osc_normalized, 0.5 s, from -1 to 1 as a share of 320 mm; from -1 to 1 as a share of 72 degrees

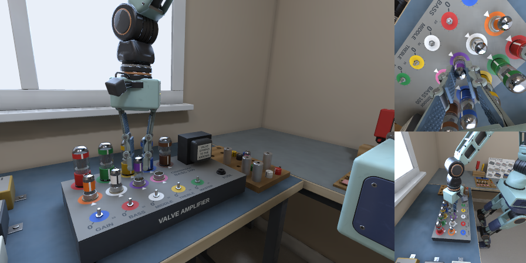R 472 218 115, -1 1 -100, 52 85 0, 19. Base. Camera 51 382 297, 76 -60 -24, -61 -79 5

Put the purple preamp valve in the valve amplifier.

[-0.001, -0.001, -0.038, 0.000, 0.000, 0.000, 0.88, 0.000, 0.000, 0.000]
